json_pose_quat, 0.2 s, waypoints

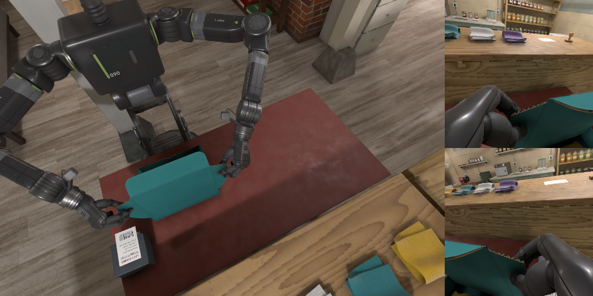R 557 -155 218, 2 71 -71, 100 -3 0, 0, tips 16 39 123, 27 50 124, 7 51 124, -10 40 58, -21 40 53. L 565 175 218, -2 -71 -71, -100 2 0, 0, tips 15 -39 124, 23 -50 126, 5 -51 125, -10 -40 59, -21 -40 53. Base. Camera 853 83 932, -45 16 -88, 42 91 -5
{"right": {"position": [0.557, -0.155, 0.218], "rotation": [0.268, -0.664, -0.643, -0.273], "gripper": 0.000, "thumb": [0.016, 0.039, 0.123], "index": [0.027, 0.050, 0.124], "middle": [0.007, 0.051, 0.124], "ring": [-0.010, 0.040, 0.058], "little": [-0.021, 0.040, 0.053]}, "left": {"position": [0.565, 0.175, 0.218], "rotation": [0.273, 0.646, -0.661, 0.267], "gripper": 0.000, "thumb": [0.015, -0.039, 0.124], "index": [0.023, -0.050, 0.126], "middle": [0.005, -0.051, 0.125], "ring": [-0.010, -0.040, 0.059], "little": [-0.021, -0.040, 0.053]}, "base": [0.000, 0.000, 0.000]}

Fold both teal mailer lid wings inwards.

{"right": {"position": [0.554, -0.155, 0.218], "rotation": [0.257, -0.691, -0.613, -0.284], "thumb": [0.019, 0.070, 0.107], "index": [0.019, 0.036, 0.118], "middle": [0.005, 0.037, 0.116], "ring": [-0.010, 0.041, 0.057], "little": [-0.021, 0.041, 0.051]}, "left": {"position": [0.562, 0.176, 0.218], "rotation": [0.261, 0.677, -0.629, 0.279], "thumb": [0.019, -0.072, 0.107], "index": [0.019, -0.033, 0.118], "middle": [0.005, -0.036, 0.116], "ring": [-0.010, -0.042, 0.056], "little": [-0.021, -0.042, 0.051]}, "base": [0.000, -0.001, 0.001]}
